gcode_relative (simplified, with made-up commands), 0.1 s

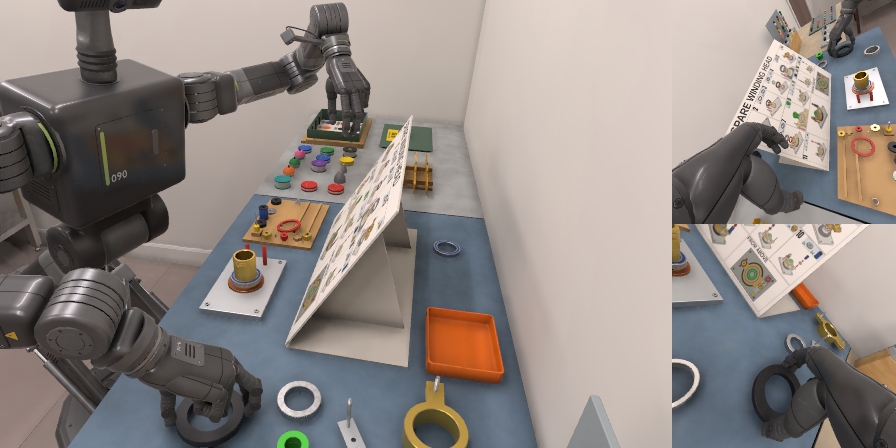R 533 -280 18, 0 0 -100, 72 70 0, 81, tips 15 -1 125, 24 95 126, 6 95 125, -9 40 58, -21 40 52. L 400 303 223, 0 0 -100, -82 57 0, 63, tips 15 -7 124, 24 -85 125, 6 -86 125, -10 -40 66, -22 -39 60. Base. Camera 857 -558 533, -41 77 -50, 87 49 3

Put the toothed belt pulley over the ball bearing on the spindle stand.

T1 G91 G1 X-1.4 Y2.3 Z5.8 A0.0 B0.1 C0.3 S67.0
T2 G91 G1 X0.0 Y0.0 Z0.0 A0.0 B0.0 C0.0 S63.6
